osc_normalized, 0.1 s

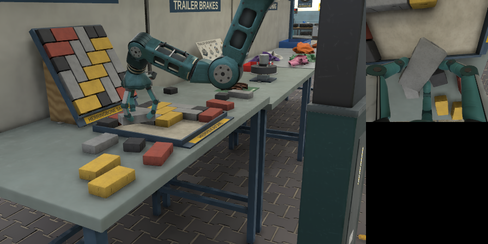R 495 95 89, 0 0 -100, -89 46 1, 65, tips 0 -51 152, 31 18 151, -30 18 150. Base. Camera -312 928 414, 57 -77 -29, -81 -59 -2

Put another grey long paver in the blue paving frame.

[-0.032, -0.088, -0.003, -0.004, 0.003, -0.122, 0.33, 0.000, 0.000, 0.000, 0.006, 0.000, 0.000, 0.000, 0.000, 0.000, 0.000, 0.000, 0.000]
